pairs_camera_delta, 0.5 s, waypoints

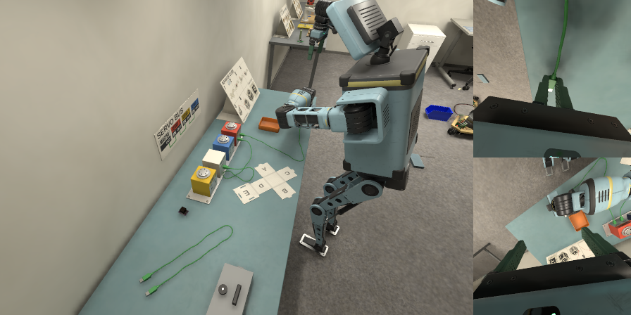R 413 -547 1268, 0 73 69, -61 54 -57, 110. L 429 -247 1535, 12 55 83, -89 -31 34, 14. Base. Camera 914, 0 -73 -69

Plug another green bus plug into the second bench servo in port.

R: position x=+0 y=+0 z=+0 | L: position x=-44 y=-20 z=-89 rotation rx=-0.1 ry=-6.6 rz=-6.2 grip=-14 | base forward=+0 left=+0 turn_left=+0.0
